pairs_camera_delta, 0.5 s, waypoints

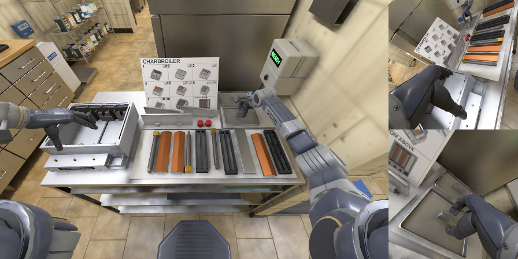R 271 -97 829, 1 61 79, 0 -79 61, 33, tips 15 23 124, 23 71 125, 7 71 125, -10 40 66, -21 39 59. L -400 23 504, 1 61 79, -64 61 -46, 96, tips 15 12 123, 21 -106 124, 4 -106 125, -13 -107 122, -28 -104 102. Base. Head 0 52. Camera 648, 0 -61 -79

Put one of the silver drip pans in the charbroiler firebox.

R: position x=+0 y=+10 z=+13 rotation rx=+0.1 ry=+0.0 rz=+0.0 grip=-2 thumb thumb_x=+0 thumb_y=+2 thumb_z=+0 index index_x=+0 index_y=-2 index_z=+0 middle middle_x=+0 middle_y=-2 middle_z=+0 ring ring_x=+0 ring_y=+0 ring_z=+0 little little_x=+0 little_y=+0 little_z=+0 | L: position x=+0 y=+0 z=+0 | base forward=+0 left=+0 turn_left=+0.0
